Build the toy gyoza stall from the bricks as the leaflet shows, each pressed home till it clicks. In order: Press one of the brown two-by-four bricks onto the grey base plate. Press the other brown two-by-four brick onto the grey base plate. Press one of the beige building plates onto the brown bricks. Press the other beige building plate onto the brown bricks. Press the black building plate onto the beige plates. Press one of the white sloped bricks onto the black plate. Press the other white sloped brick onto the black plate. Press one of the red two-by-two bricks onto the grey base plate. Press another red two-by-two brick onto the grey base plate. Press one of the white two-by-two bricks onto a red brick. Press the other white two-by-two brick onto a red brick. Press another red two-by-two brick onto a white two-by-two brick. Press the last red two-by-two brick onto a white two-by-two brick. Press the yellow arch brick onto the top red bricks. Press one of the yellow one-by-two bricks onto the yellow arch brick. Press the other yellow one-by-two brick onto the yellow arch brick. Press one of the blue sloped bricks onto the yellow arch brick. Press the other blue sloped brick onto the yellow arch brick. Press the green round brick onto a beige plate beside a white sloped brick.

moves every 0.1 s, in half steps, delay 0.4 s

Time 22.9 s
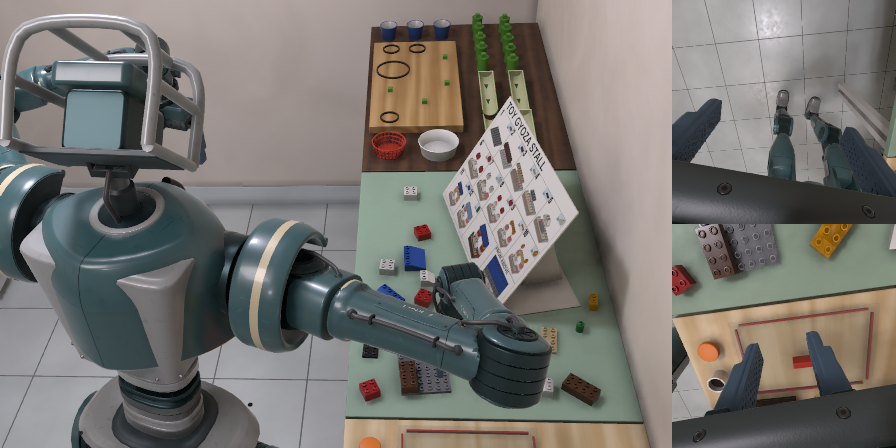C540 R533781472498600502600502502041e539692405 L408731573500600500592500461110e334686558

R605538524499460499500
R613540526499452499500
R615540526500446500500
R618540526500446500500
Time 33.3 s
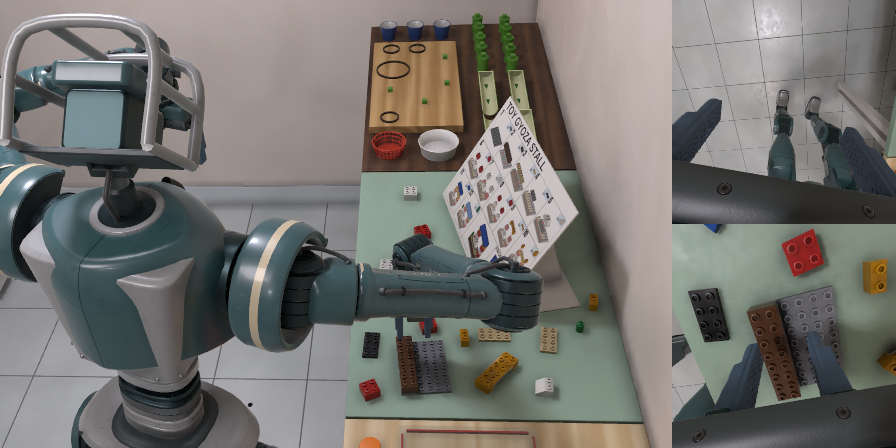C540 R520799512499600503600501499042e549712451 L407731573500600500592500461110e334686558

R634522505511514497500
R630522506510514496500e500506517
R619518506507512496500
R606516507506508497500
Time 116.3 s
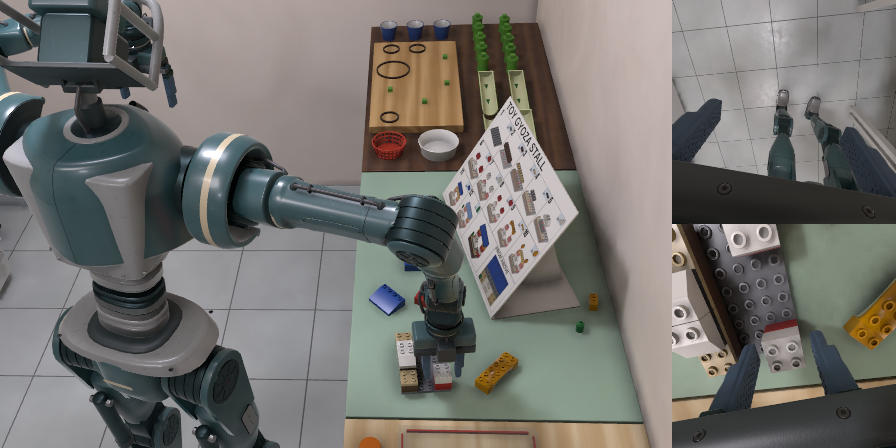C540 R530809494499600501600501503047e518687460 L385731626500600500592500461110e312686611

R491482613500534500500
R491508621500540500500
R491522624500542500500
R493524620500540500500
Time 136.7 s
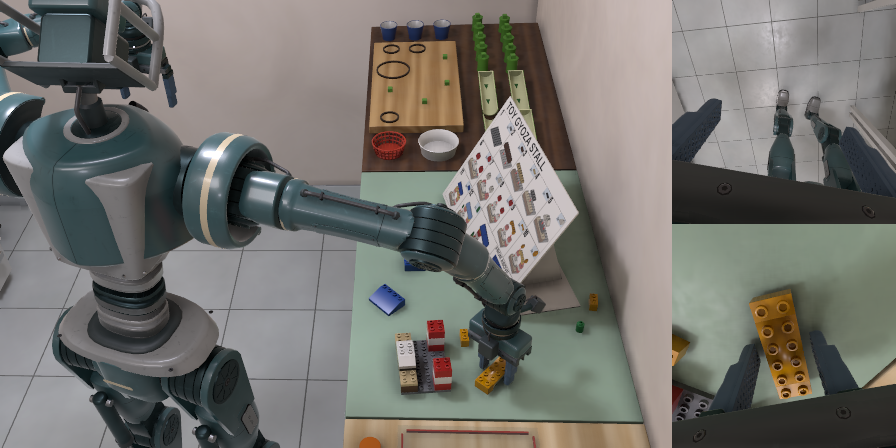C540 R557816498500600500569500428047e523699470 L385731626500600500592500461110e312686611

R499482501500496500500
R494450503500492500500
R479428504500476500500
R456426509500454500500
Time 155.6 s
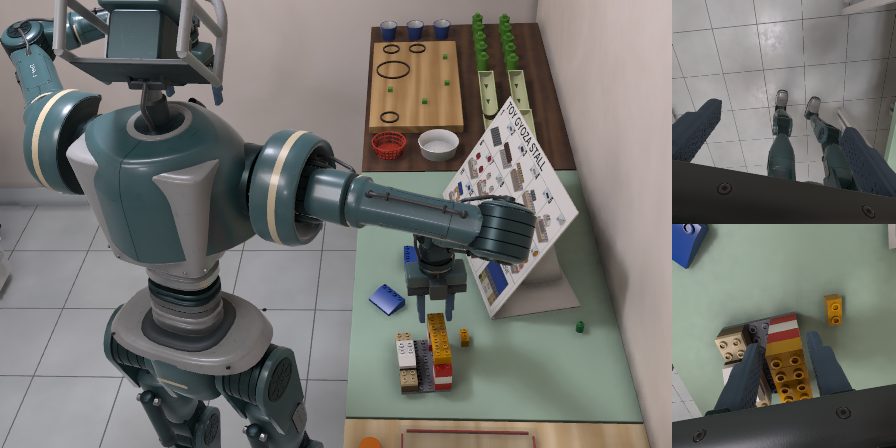C540 R529799521499600493600501503041e548697469 L410731626500600500592500461110e337686610

R499440499e484482468
R499452499e487484474
R500470500e492490486
R500488500
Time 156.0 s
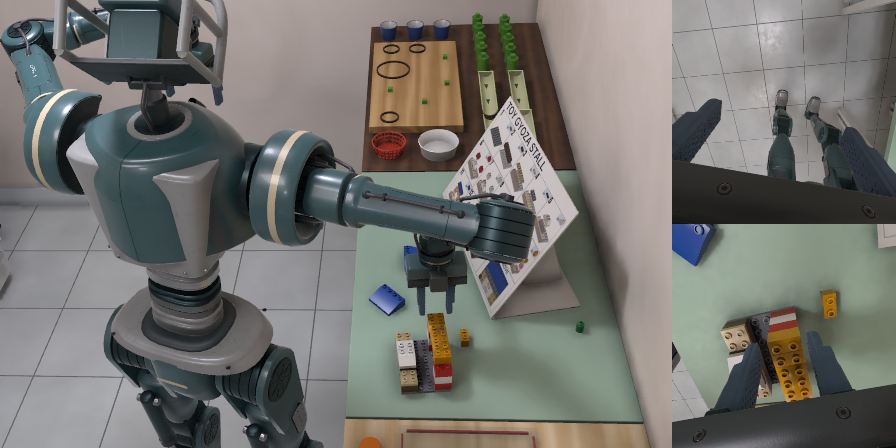C540 R529792521499600493600501503041e546693465 L410731626500600500592500461110e337686610

hold
hold
hold
B500502500
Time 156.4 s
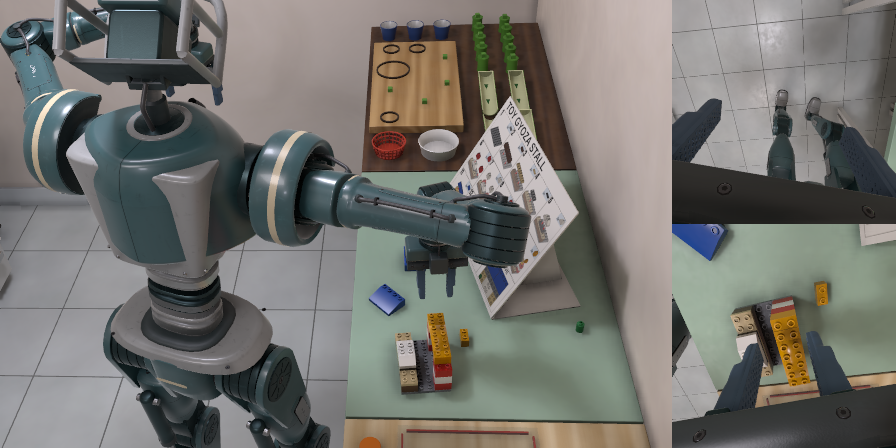C540 R529782520499600493600501503041e544689460 L410731626500600500592500461110e337686610

B502507500
B504514500
B506521500
B508527500
B509531501
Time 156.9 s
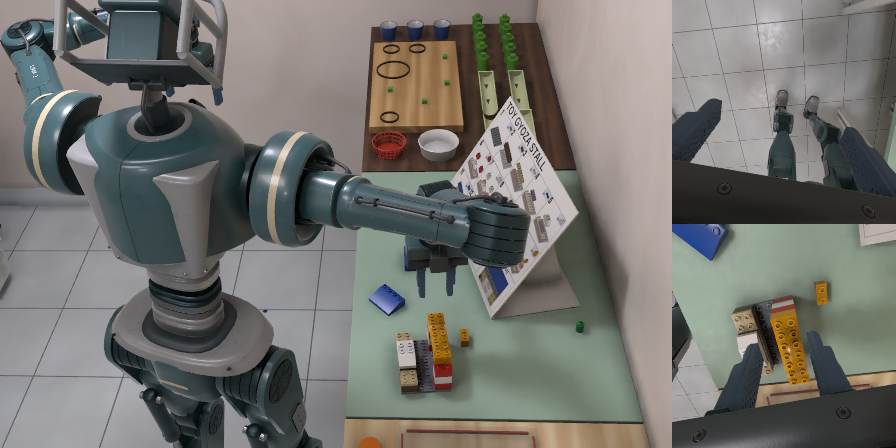C540 R529781521499600493600501503041e543690460 L410731626500600500592500461110e336686610

B510532501
B510531500
B509529500
B507525500
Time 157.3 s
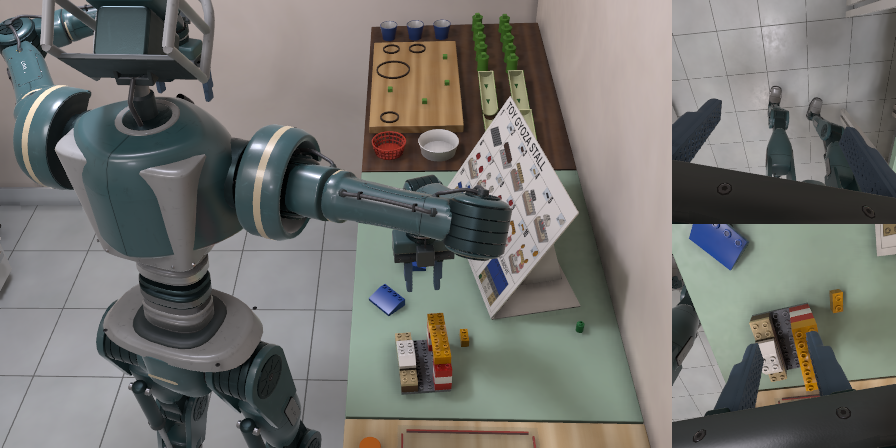C540 R522781526499600493600501503041e536690466 L403731631500600500592500461110e329686616

B505520500
B504513500
B502506500
hold
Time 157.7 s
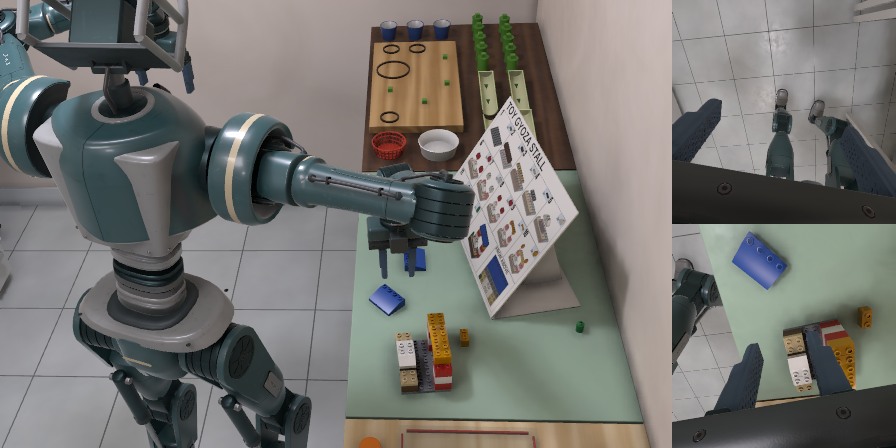C540 R511781536499600493600501503041e525690475 L392731641500600500592500461110e318686625

hold
hold
hold
R530508488500480500506
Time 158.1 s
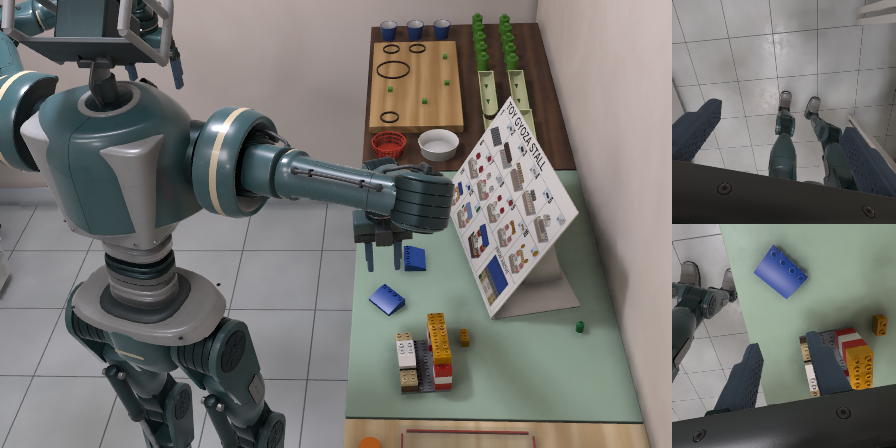C540 R505781540499600493600501503041e520690479 L386731645500600500592499461110e313686629

R560516473501458501500
R567518469501444501500
R566518471503436500500
R563516473503434500500
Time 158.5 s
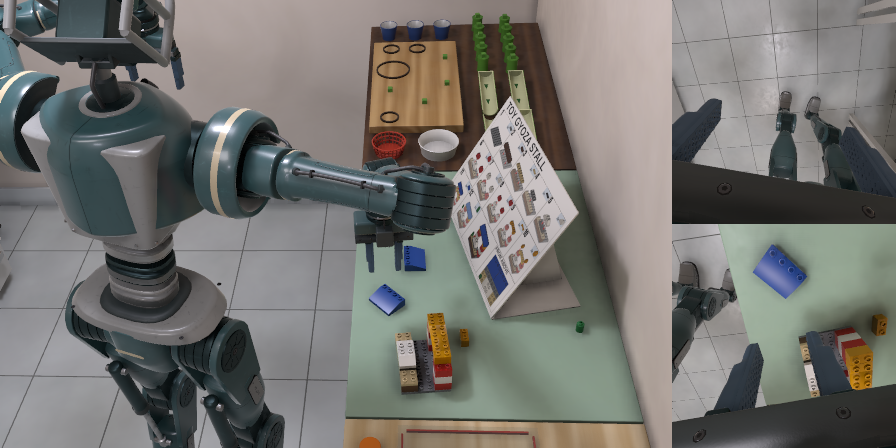C540 R506781540499600493600501503041e520690479 L387731645500600500592500461110e313686629

R557516473501432501500
R554516476503432503500
R554518476503432503500
R554520476501432501500e501506501
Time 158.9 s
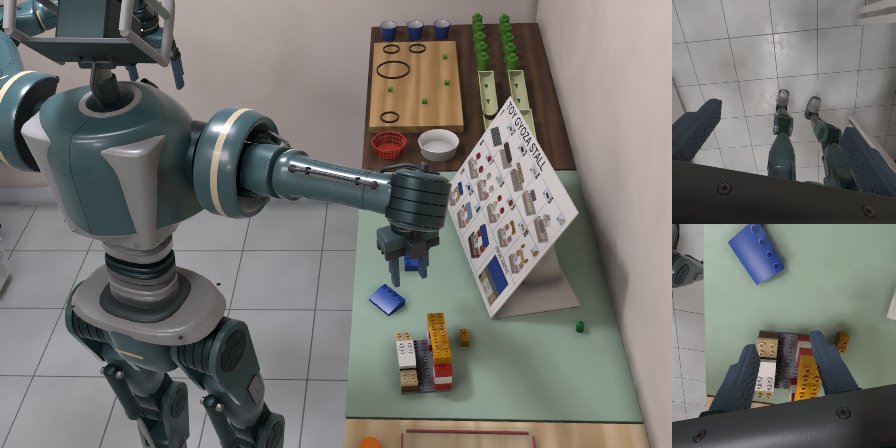C540 R519785534501600495591501541047e518685476 L387731645500600500592500461110e313686629

R554526476500432503500e503512500
R554536476500434503500
R550546477501436501500
R536550485501452501500
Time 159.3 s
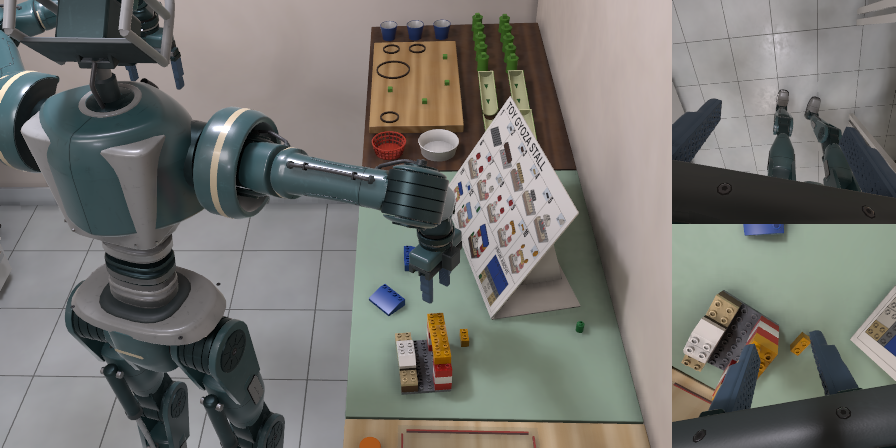C540 R532789528502600498559500581047e517683475 L387731645500600500592500461110e313686629

R517548492500470503500
R506528497500484500500
R501508499
hold
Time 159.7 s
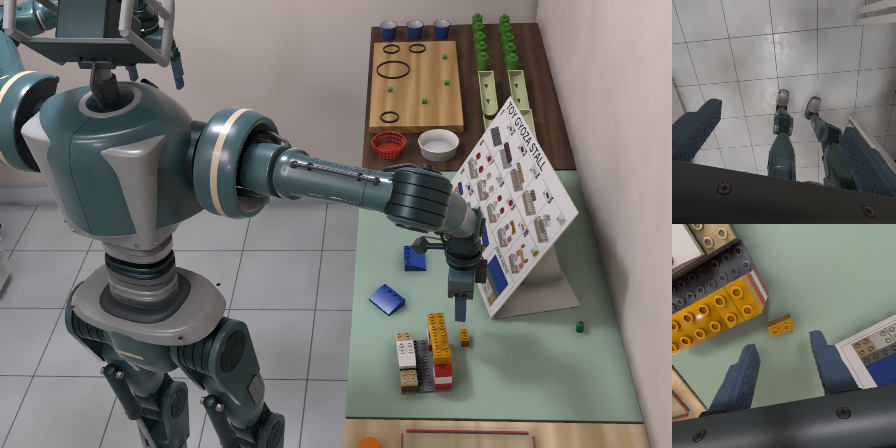C540 R543797523501600500514500599047e519687477 L387731645500600500592500461110e313686629

hold
hold
hold
R501500501
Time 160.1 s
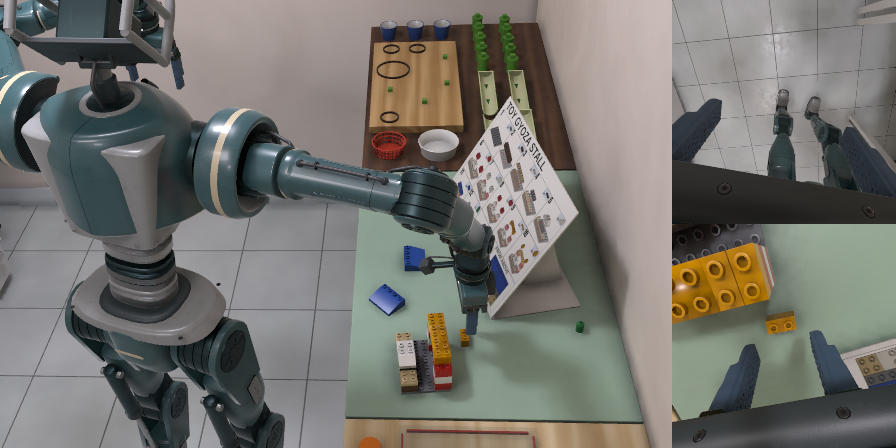C540 R546804521500600500499500600047e521690480 L387731645500600500592500461110e313686629

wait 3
R497522497499504501500
R494546497499506501500
R497552497
R499544499
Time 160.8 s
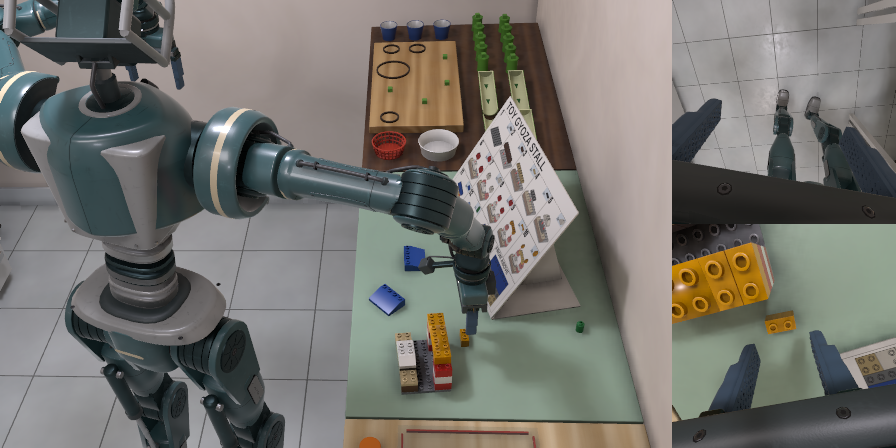C540 R546804522500600500499500600047e521690480 L387731645500600500592500461110e313686629

R500530500
R500516500
R500506500
R500502500
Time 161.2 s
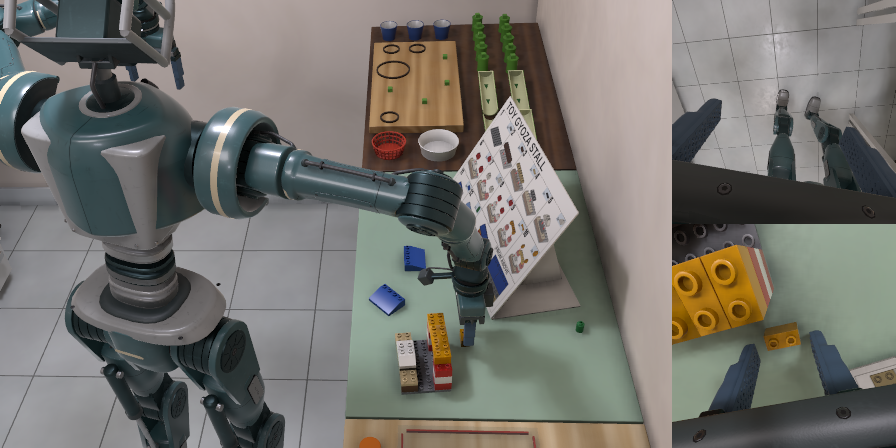C540 R545813521500600499502501600047e523695484 L387731645500600500592500461110e313686629

hold
hold
R500500500500500500460
R500500500500500500460
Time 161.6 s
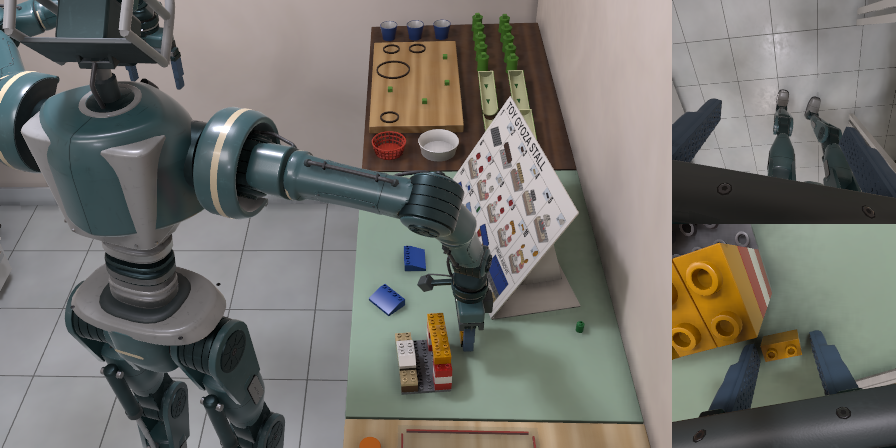C540 R545816521500600500502500600047e524697486 L387731645500600500592500461110e313686629

R500500500500500500460
R500500500500500500462
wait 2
R500482500500504500500
R500454500500510500500
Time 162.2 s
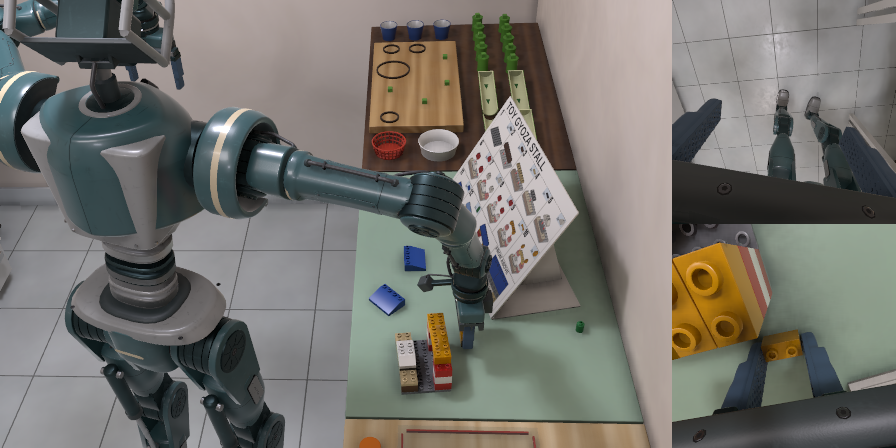C540 R545816521500600499502501600031e524697487 L387731645500600500592500461110e313686629

R497432494500524500500
R495424489500544500500
R491430481500556500500
R487444474500560500500e470460457
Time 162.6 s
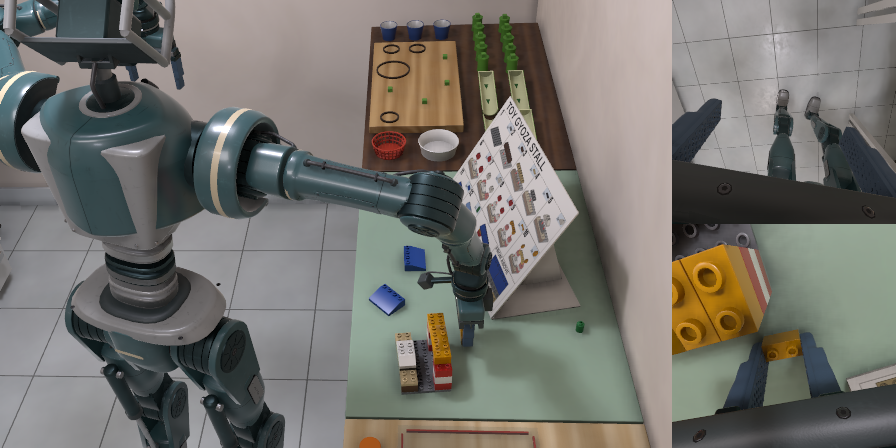C540 R545813521500600499504501600031e524696486 L387731645500600500592500461110e313686629

R482456467501560499500
R480464461501560499500
R478472457500562500500
R477480456501562501500
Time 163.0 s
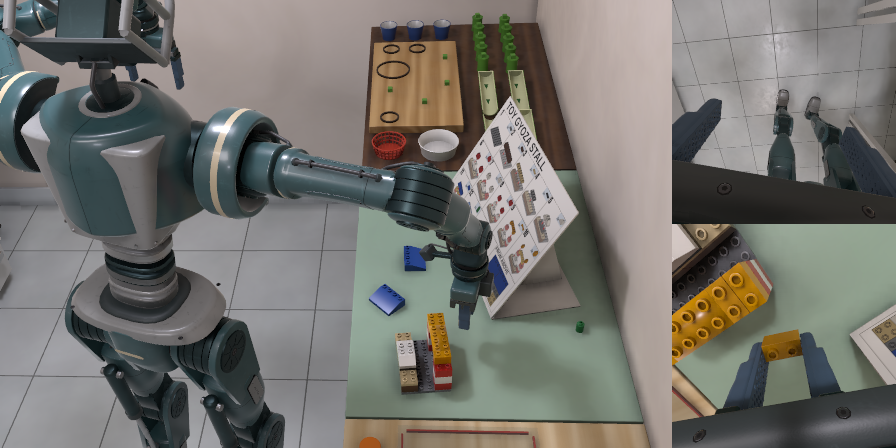C540 R544797518500600499538501593031e519686478 L386731645500600500592500461110e313686629

R474486453501560501500
R474488450500560500500
R472492444500560500500e471472481
R469498438500558500500e469476479
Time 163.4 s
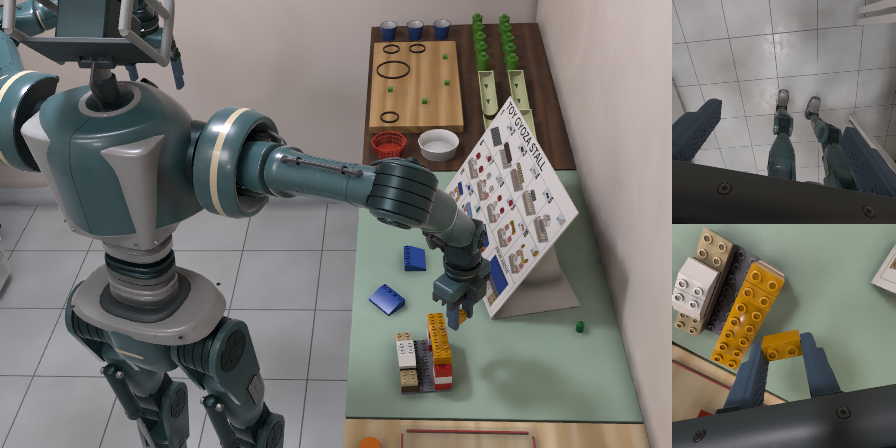C540 R539790509500600500576500565031e512678470 L386731645500600500592500461110e313686629

R473508446500548500500e479488484
R481522463500532500500e497500497
R491524481500518500500
R496514493
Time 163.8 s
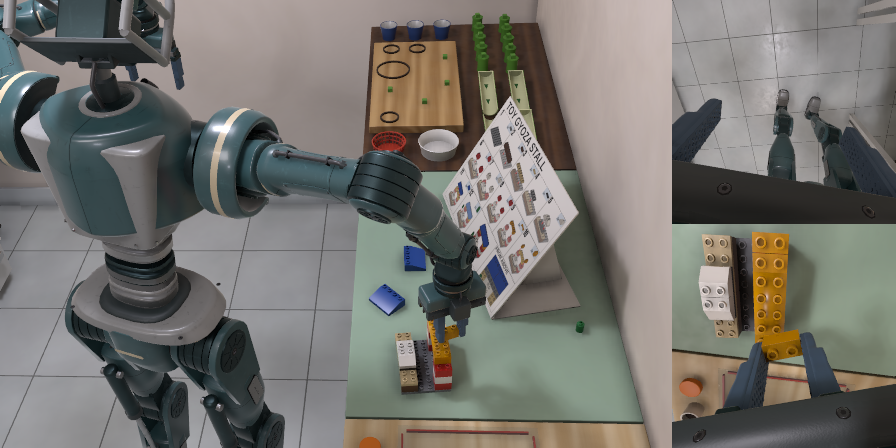C540 R533788498500600500597500525031e506671466 L386731645500600500592500461110e313686629

R500502497
R500500500499500499500
hold
hold
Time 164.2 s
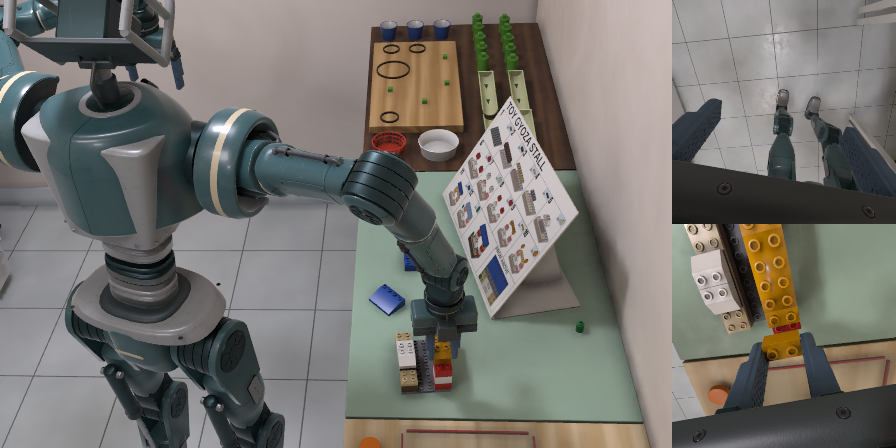C540 R529791491500600500600500503031e504670464 L387731645500600500592500461110e313686629

hold
R504502502503500503500
R507506502504500504500
R506510500
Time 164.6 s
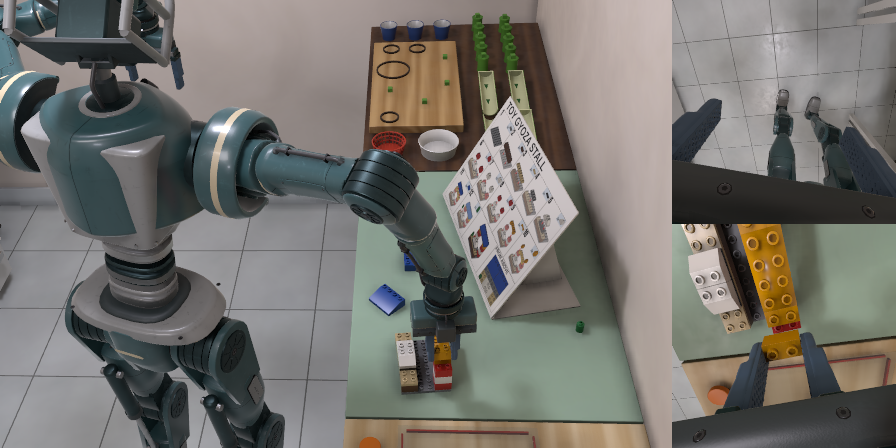C540 R529792491500600500600500503031e504670465 L387731645500600500592500461110e313686629

R503512500
R500518500
R500524500
R501522501
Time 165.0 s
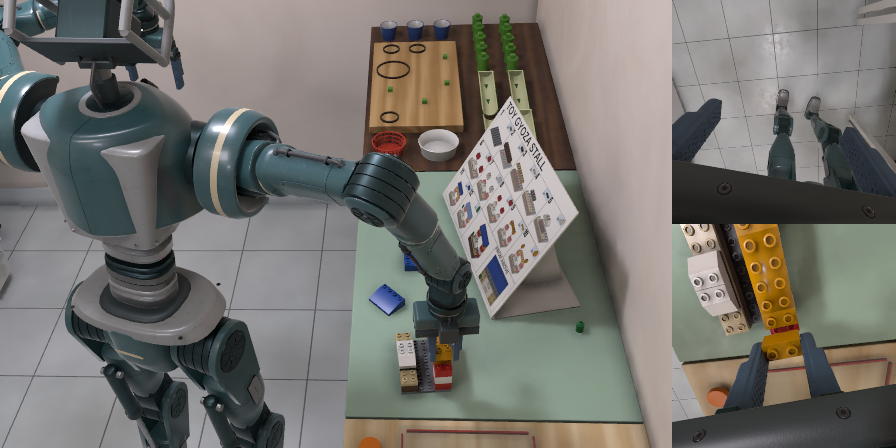C540 R530793491498600501600502503031e505671464 L387731645500600500592500461110e313686629

R500514503
R499510501
R500508500
R500504500
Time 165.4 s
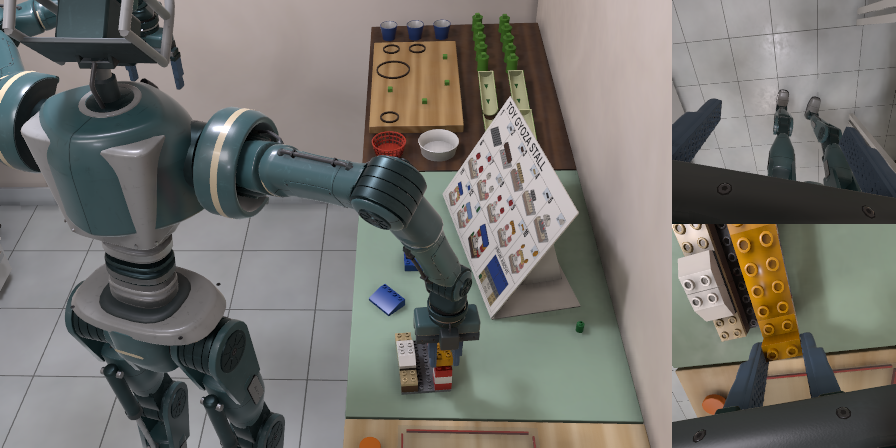C540 R531797491498600502600502503031e507674466 L386731645500600500592500461110e313686629

hold
hold
R500506500
R500512500
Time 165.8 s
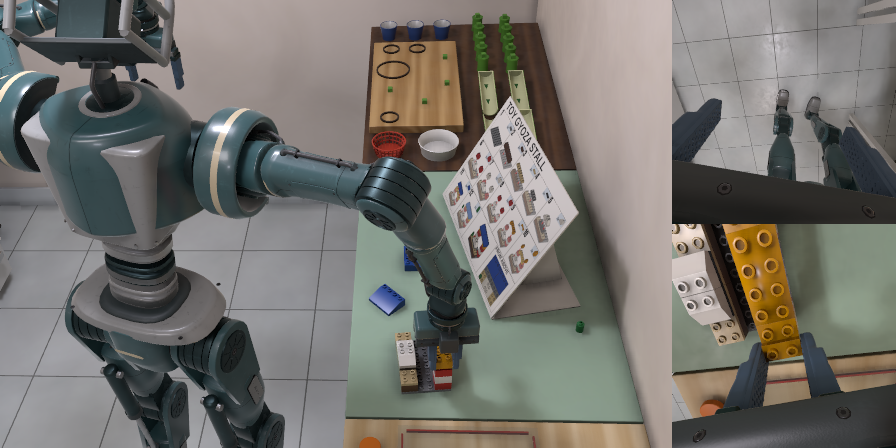C540 R530799491498600502600502503031e509676467 L386731645500600500592500461110e313686629

R500518500
R500522500
R500524500
R500522500
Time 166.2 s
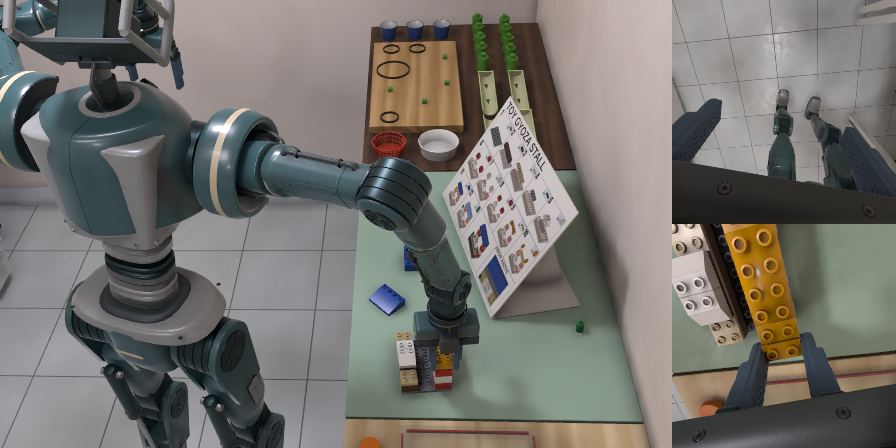C540 R530799491499600502600501503031e509676467 L386731645500600500592500461110e313686629

R500514500
R500504500
R500500500
R500498500
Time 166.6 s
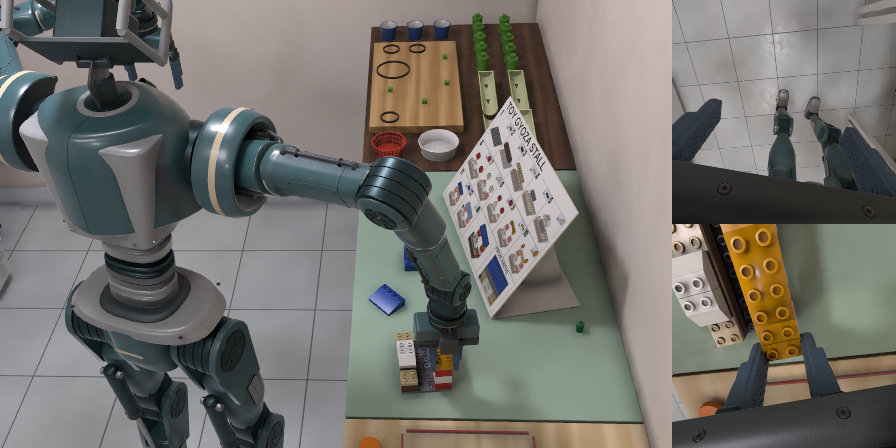C540 R530800491498600501600502503031e510677468 L386731645501600500592499461110e313686629

hold
hold
R500498500
hold
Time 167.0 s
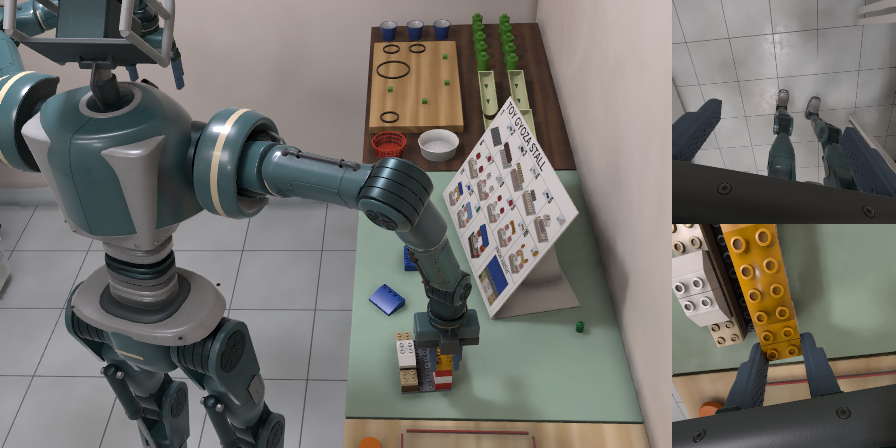C540 R530800491498600501600502503031e509676468 L387731645500600500592500461110e313686629

R500498500500500500540
R500500500500500500540
R500502500500500500540
R500502500500500500539
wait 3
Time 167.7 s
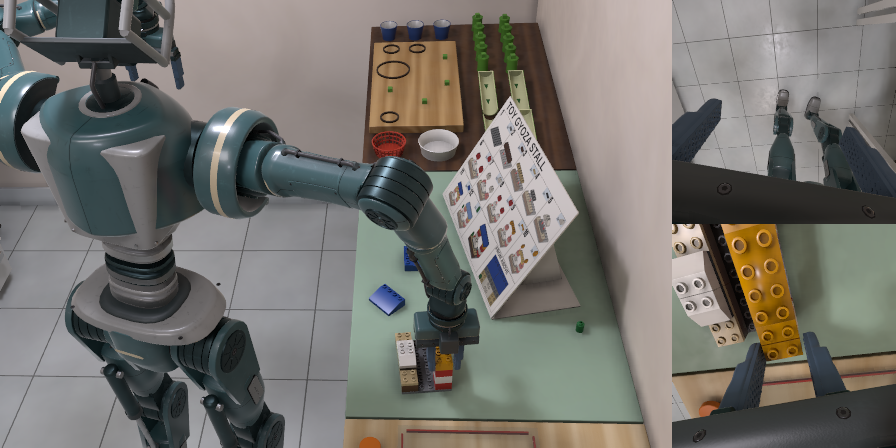C540 R530799491499600501600501503040e509676468 L387731645500600500592500461110e313686629

hold
R500494500
R498466504500502500500e478482482
R494440511500506500500
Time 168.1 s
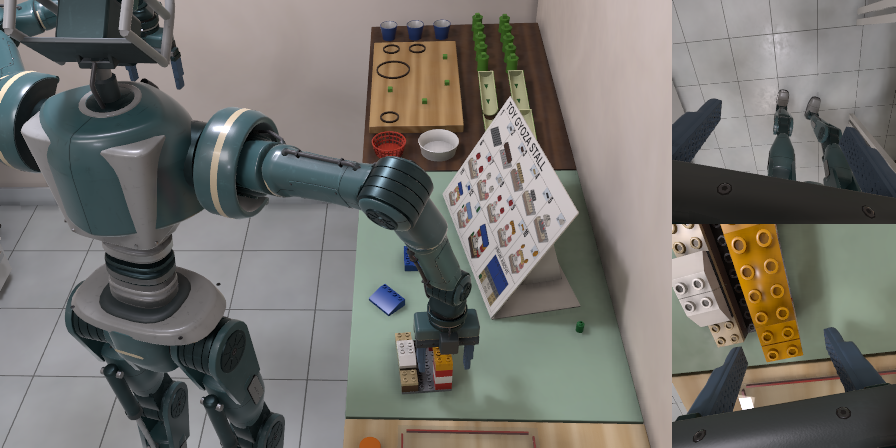C540 R530800491498600501600501503076e509676468 L387731645500600500592500461110e313686629

R482438545500520500500
R468454583500534500500
R463484607499544499500e522512518
R459512614499550499500e542546524
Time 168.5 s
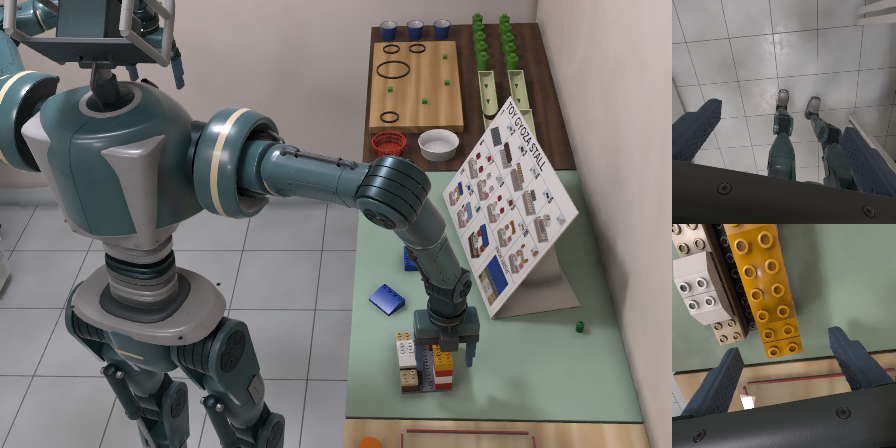C540 R530796491498600501600502502079e507674466 L387731645500600500592500461110e313686629

R459526616500556500500e553566535
R459528614500558500500e555574547
R459530614501556499500e554580559
R459532611500552497500
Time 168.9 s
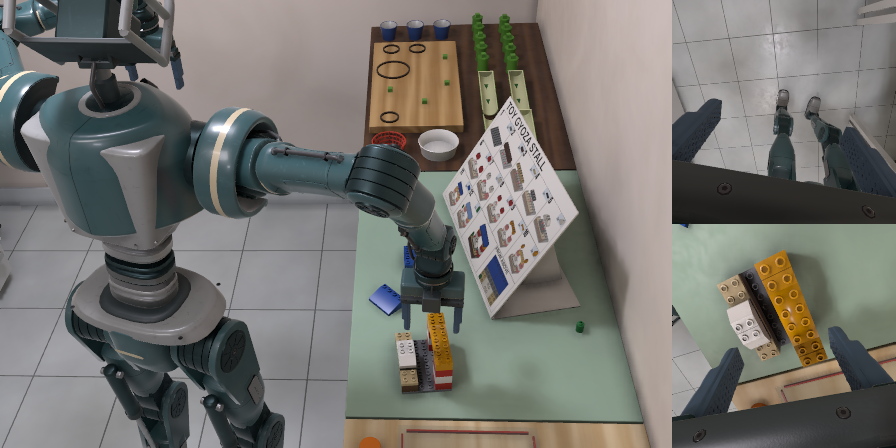C540 R525787507499600501598501480079e506670467 L386731645500600500592500461110e313686629

R462534599500544500500
R468536583500534500500
R479538553500520500500
R489536529500510500500
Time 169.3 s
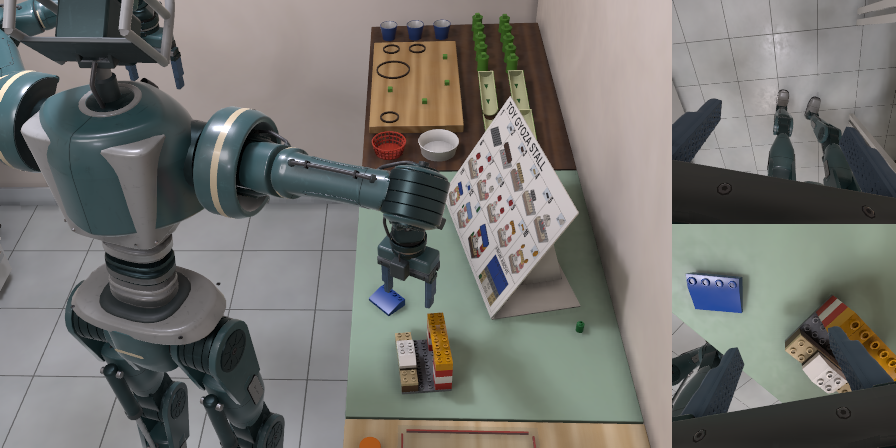C540 R515793532500600501582501442079e518686477 L387731645500600500592500461110e313686629

R496522510500506500500
R499508501
hold
hold
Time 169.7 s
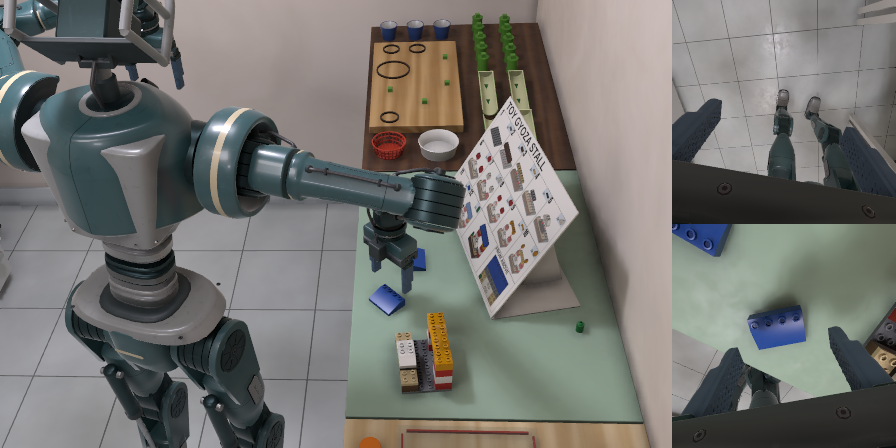C540 R509800550500600500565500424079e526701492 L387731645500600500592500461110e313686629

hold
hold
R499520499503498500500
R497542497
R497550497
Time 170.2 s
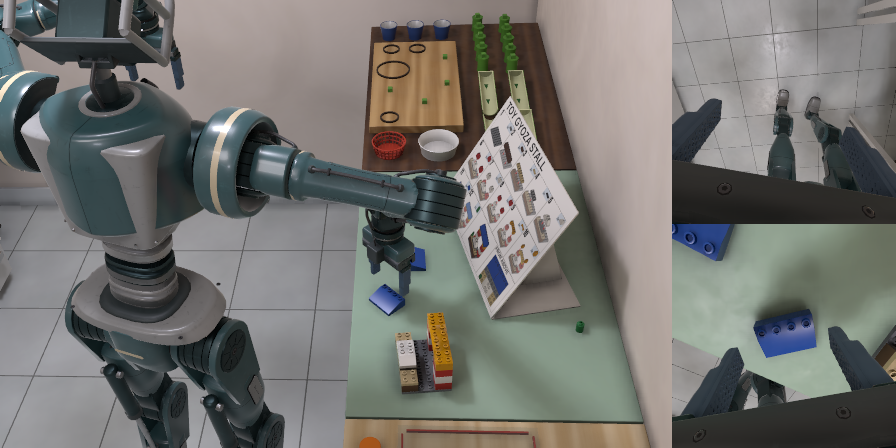C540 R508803552500600499562500422079e526703494 L386731645500600500592500461110e313686629

R499546499
R501530499
R500516500
hold
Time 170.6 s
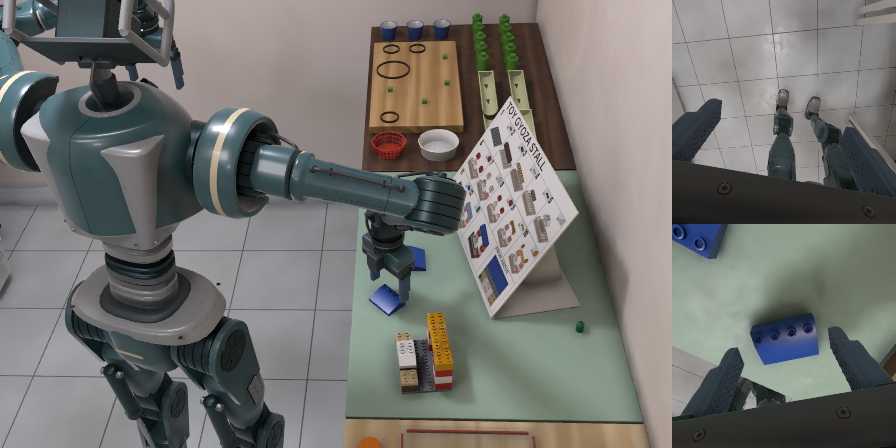C540 R508809551500600501563501422079e526705495 L386731645500600500592500461110e313686629

R500502500
hold
hold
R500500500500500500460
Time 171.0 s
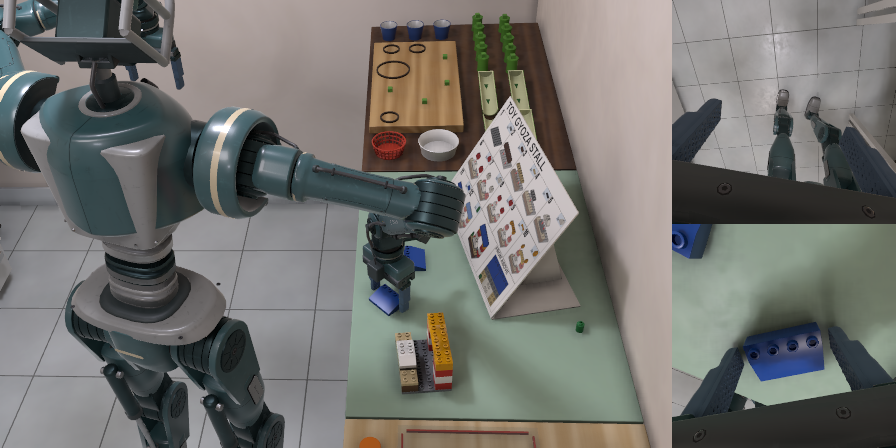C540 R508815551500600501563501422079e527709498 L387731645500600500592500461110e313686629

R500500500500500500460
R500500500500500500460
R500500500500500500460
R500500500500500500490
R500500500500500500490
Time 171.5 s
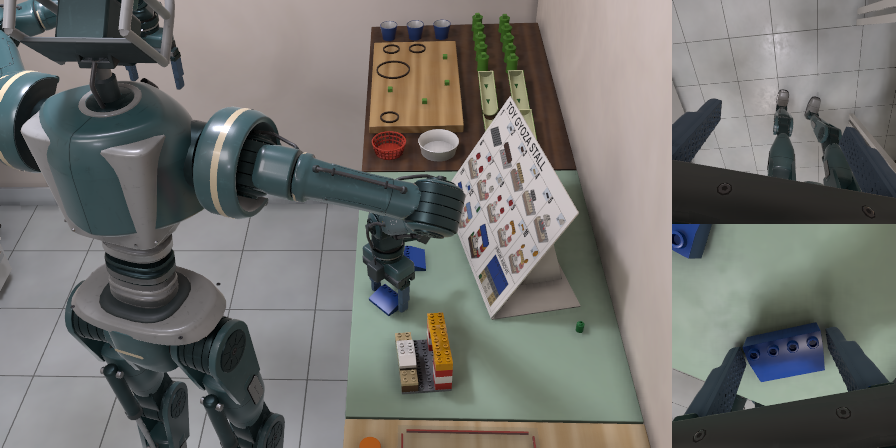C540 R508815551500600501563501422071e527709498 L387731645500600500592500461110e313686629

R500494497500500500490
R503464494500504500500
R510432485500510500500
R528418454500526500500
R543416423500542500500
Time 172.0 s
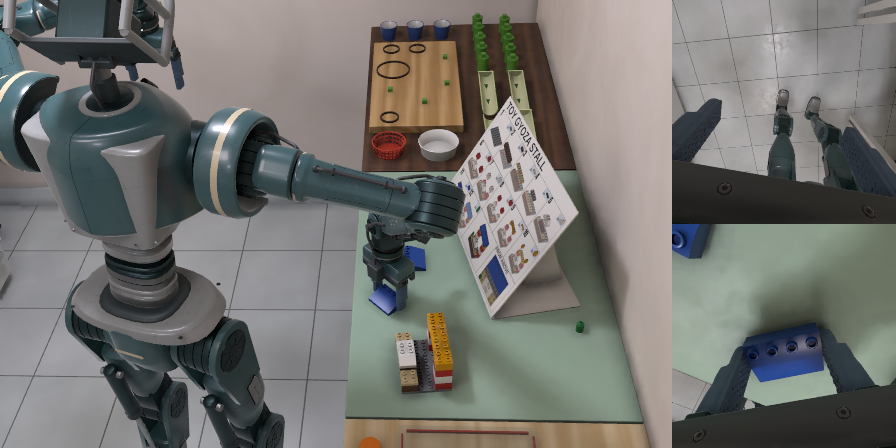C540 R508815551500600501563501422062e527709498 L387731645500600500592500461110e313686629

R555426404500554500500e456408407
R561442398499558501500e448418417
R561456401499552501500e448434434
R555470409500542500500e455450452
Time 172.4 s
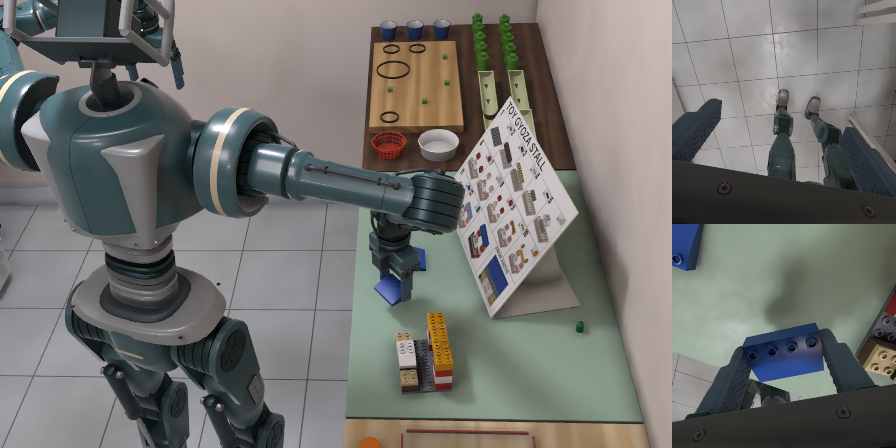C540 R512801544500600501551501414062e525699490 L387731645500600500592500461110e313686629

R539494433500528500500
R525514460499514499500
R513514482
R503506494
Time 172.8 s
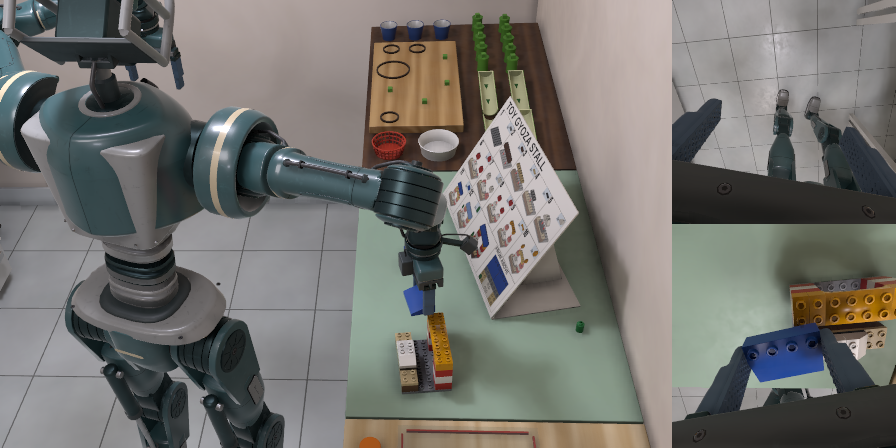C540 R525789522500600500513500401062e514681472 L387731645500600500592500461110e313686629

R500502500500500500500
hold
hold
R500508500
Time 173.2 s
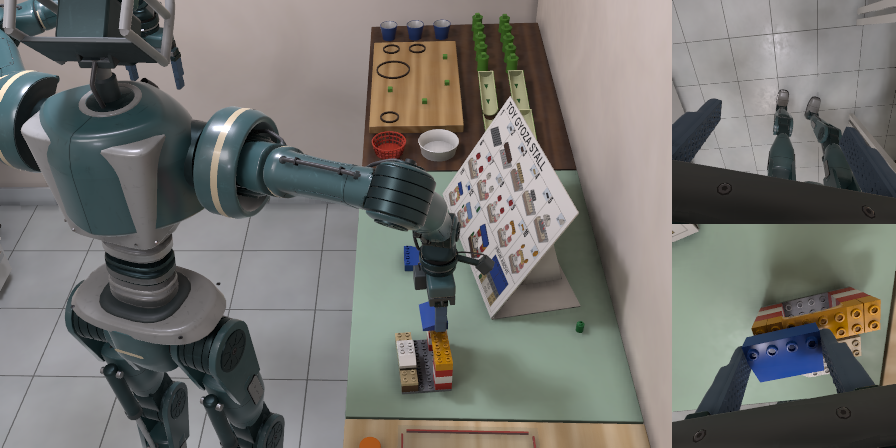C540 R530790514500600500503500400062e511678469 L387731645500600500592500461110e313686629

R501516499
R501516499
R500512500
R500508500
R500506500
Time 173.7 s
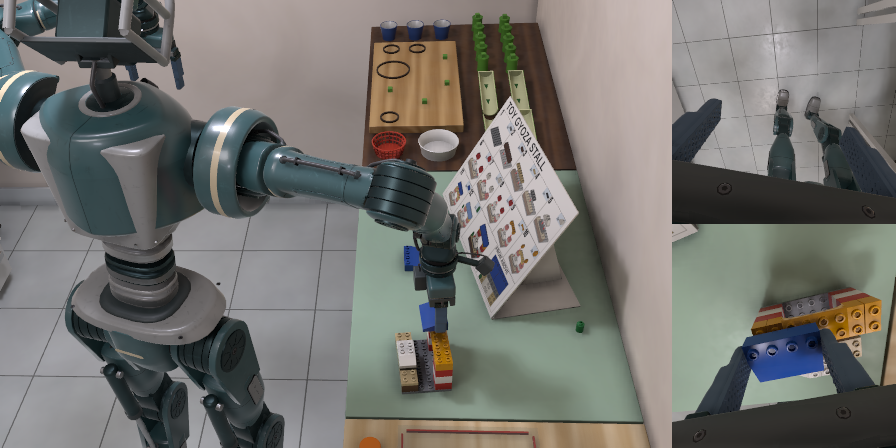C540 R530791514500600500503500400062e511678469 L386731645500600500592500461110e313686629

hold
R500502500501500501500
hold
hold
